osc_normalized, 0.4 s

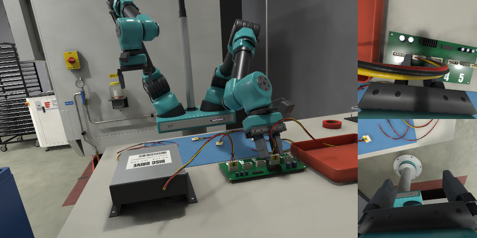R 529 -285 1081, 0 0 -100, 0 -100 0, 94. L 857 65 883, 52 0 -85, 1 -100 1, 27. Camera 1351 -213 1142, -96 8 -26, 11 99 -11

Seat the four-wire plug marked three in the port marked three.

[0.065, 0.162, -0.158, 0.000, 0.000, 0.366, 0.11, -0.105, 0.003, 0.113, 0.000, 0.000, 0.000, 0.42]
